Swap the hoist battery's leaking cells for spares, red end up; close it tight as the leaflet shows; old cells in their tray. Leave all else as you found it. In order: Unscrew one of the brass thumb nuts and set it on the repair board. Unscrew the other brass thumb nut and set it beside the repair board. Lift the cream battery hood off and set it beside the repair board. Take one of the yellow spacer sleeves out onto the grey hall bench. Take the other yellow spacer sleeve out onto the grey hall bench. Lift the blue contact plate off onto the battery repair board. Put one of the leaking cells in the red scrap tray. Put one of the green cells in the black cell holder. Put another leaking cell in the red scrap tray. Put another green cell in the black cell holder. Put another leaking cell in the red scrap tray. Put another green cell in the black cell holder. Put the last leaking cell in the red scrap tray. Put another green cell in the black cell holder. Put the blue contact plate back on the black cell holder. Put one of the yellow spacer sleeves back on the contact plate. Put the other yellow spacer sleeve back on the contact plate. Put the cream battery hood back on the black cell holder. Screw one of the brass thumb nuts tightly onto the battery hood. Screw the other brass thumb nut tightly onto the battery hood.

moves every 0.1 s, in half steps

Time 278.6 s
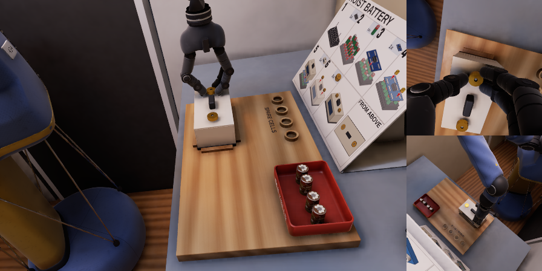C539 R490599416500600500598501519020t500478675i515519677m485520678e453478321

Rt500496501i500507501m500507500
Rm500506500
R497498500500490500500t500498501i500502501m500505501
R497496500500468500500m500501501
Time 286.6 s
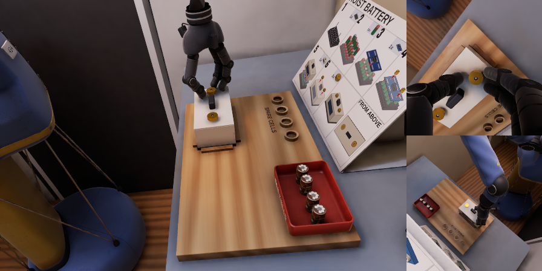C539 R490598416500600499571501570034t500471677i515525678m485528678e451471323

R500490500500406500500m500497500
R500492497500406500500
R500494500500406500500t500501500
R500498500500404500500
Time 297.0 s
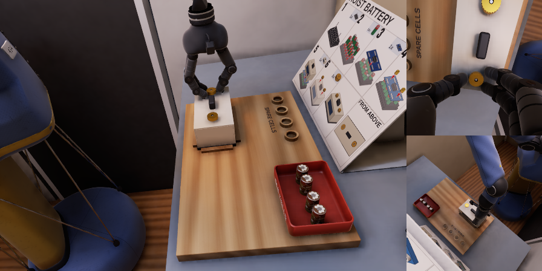C539 R492599416500600499402500481024t500478676i515525678m485523678e447461330

R497504503500438500500t500515494i500484496m500487496
R499502502500476500500t500518493i500483495m500485495
R497500500500520500500t500515494
R496500499500554500500i500489497m500487496
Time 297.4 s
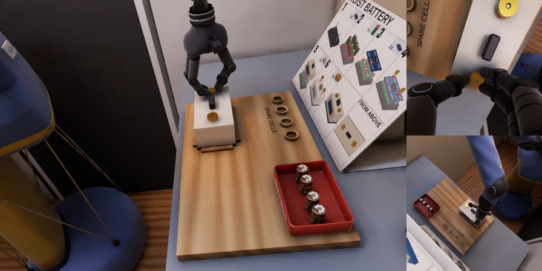C539 R492599416499600500403499475014t500482675i515517676m485519677e447460331

R497500497498580499500
R496500499498592499500i500491497e512528484
R497500500500596500500
R497500500500598500500
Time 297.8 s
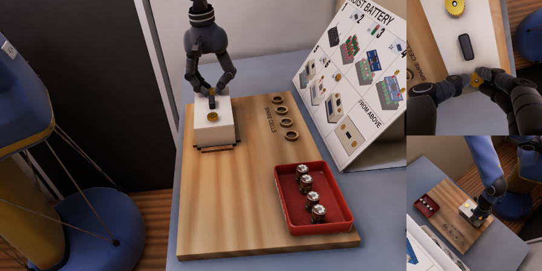C539 R491599415499600499408500540012t500483674i515513676m485520677e448464328

R496500502500596500500
R497502503501582498500t500514495i500496499m500482495
R499502504498564499500t500514495i500499500m500481494
R502502504498540499500
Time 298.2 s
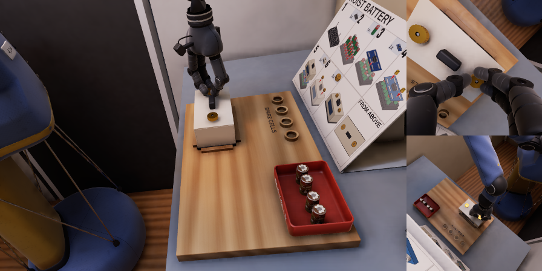C539 R491599415500600499441500581008t500484674i515508674m485521678e449466326

Rt500514494i500503501m500480493
R503502505500506500500i500498499m500483495
hold
hold
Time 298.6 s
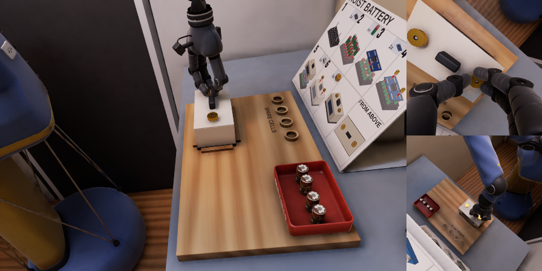C539 R491599415499600499443500582008t500484674i515507674m485521678e449466326

R503502505501516498500t500511496i500500501m500486496
R502502504501530498500t500509497i500501501m500488497
R503502505498526499500t500504498i500501500m500494498
R503504505498514499500t500500499m500499500
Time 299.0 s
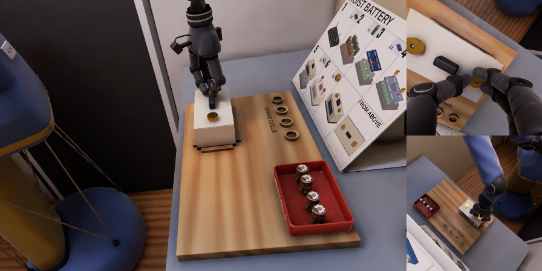C539 R490599415499600499454501589009t500483675i515506673m485522678e449467326

Rt500499500i500503501m500501500
Rt500498500i500506501m500503500
Rt500497500i500508502m500505500
Rt500494501i500516504m500506501
Rt500491502i500522506m500506501
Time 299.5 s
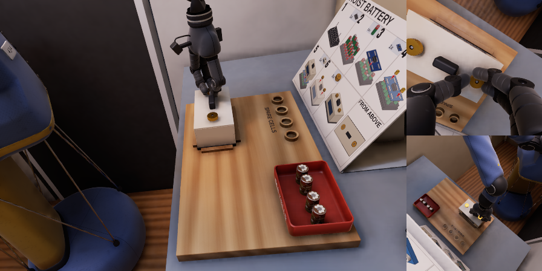C539 R490599415500600499455501589011t500481674i515506671m485524677e449467326

Rt500489503i500527508m500507502
R503502505t500487503i500531509m500507502
R503502505t500485504i500534510
Rt500485504i500537510m500504501
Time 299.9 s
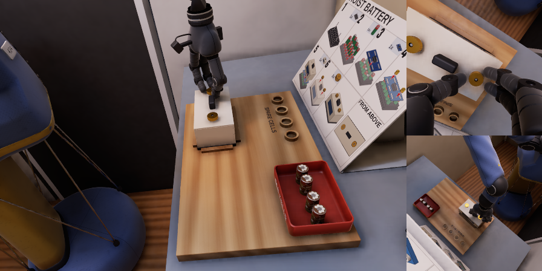C539 R491599416500600499455501589036t500471677i515529678m485529678e449467326

Ri500512503
Rt500503499i500499500m500499500
Rt500510497i500491498m500494498
Rt500513497i500488498m500492498
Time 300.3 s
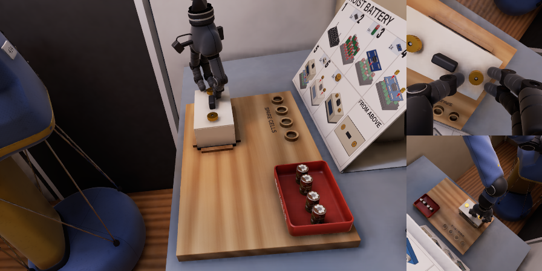C539 R491599416500600500455500589032t500474676i515530678m485528678e449467326

R496488499t500508498i500491499m500495499
R496464499t500497500i500501500m500502500
R490436499t500488502i500508501m500508501
R480416499t500493502i500503501m500502501
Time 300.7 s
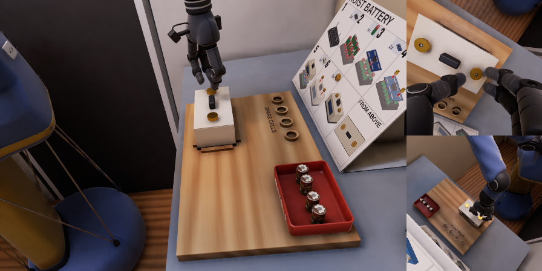C539 R490590415500600500456500590035t500471676i515529678m485529677e446464325

R461412496t500489501i500508501m500508501e461476474
R447422494t500488500i500511500m500511500
R448442492i500511500m500511500
R460462494
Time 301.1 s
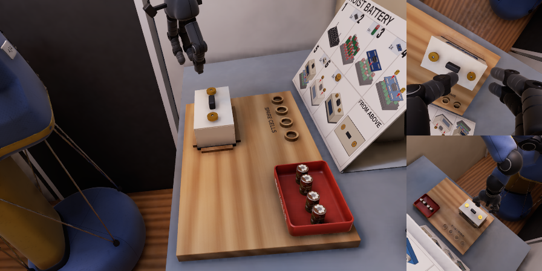C539 R480575414501600500456500590057t500459677i515539678m485539678e436459319

R477478499
hold
hold
hold
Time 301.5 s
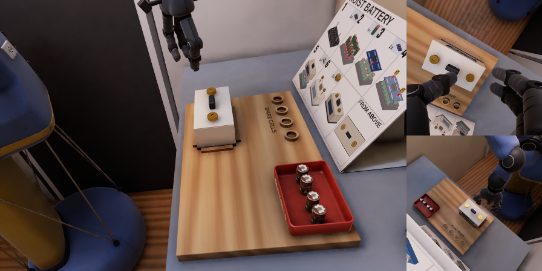C539 R479574414500600499456500590059t500458676i515540678m485540678e435458318

hold
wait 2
R494498500
hold
hold
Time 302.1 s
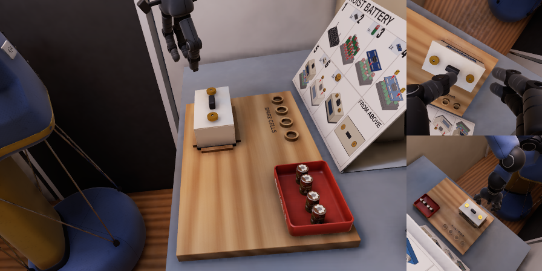C539 R479574414500600499456500590059t500458676i515540678m485540678e435458318

hold
hold
hold
hold
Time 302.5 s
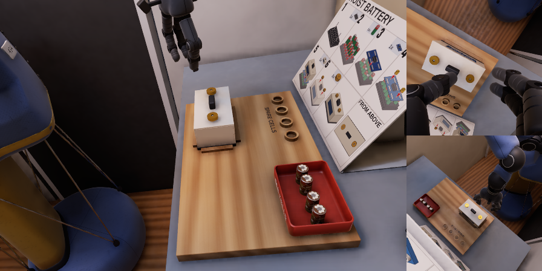C539 R479574414500600499456500590059t500458676i515540678m485540678e435458318

hold
hold
hold
hold
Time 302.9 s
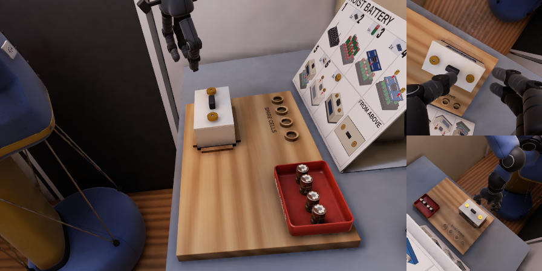C539 R479574414500600499456500590059t500458676i515540678m485540678e435458318

done
